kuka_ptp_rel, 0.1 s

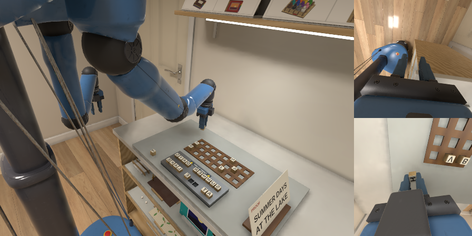R joints -19 40 54 0 -93 91, 631 -28 920, 1 1 -100, -95 -30 -1, 19. L joints 55 -7 121 0 -113 -145, 249 459 919, 0 0 -100, 100 0 0, 34. Torso joints 751. Base. Camera -104 -613 1502, 59 63 -51, 75 -66 4

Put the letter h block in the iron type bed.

R: PTP_REL {A1 0.78, A2 -4.19, A3 7.36, A4 0.10, A5 -3.10, A6 -10.38}
R: GRIP(0.0)
